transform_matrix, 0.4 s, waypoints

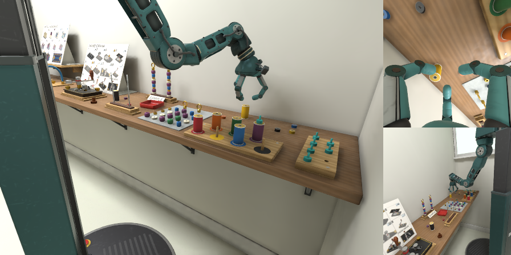R 569 -3 92, 0 -1 -100, -80 60 0, 49, tips 0 -33 137, 28 16 137, -28 16 137. Base. Camera 12 -619 278, 43 83 -36, 89 -46 3
matrix: -0.597 -0.802 -0.004 0.569 -0.802 0.597 -0.007 -0.003 0.008 -0.001 -1.000 0.092; gripper: 0.049; thumb: 0.000 -0.033 0.137; index: 0.028 0.016 0.137; middle: -0.028 0.016 0.137
base: 0.000 0.000 0.000

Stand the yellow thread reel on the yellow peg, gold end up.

matrix: -0.608 -0.794 -0.004 0.607 -0.794 0.608 -0.005 0.031 0.007 0.000 -1.000 0.073; gripper: 0.048; thumb: 0.000 -0.032 0.136; index: 0.029 0.016 0.137
